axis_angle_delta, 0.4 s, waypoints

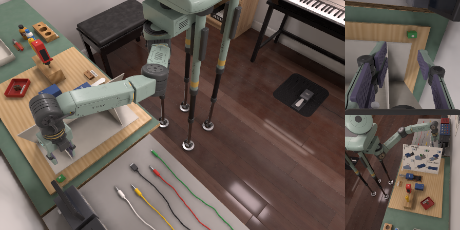R 847 194 198, 17 -11 -98, 98 10 16, 46. Base. Camera 816 715 941, -39 -42 -82, -72 69 -1

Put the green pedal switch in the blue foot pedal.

position: 5.4 -2.5 -12.4; rotation: 0.69 -0.49 0.53 0.2
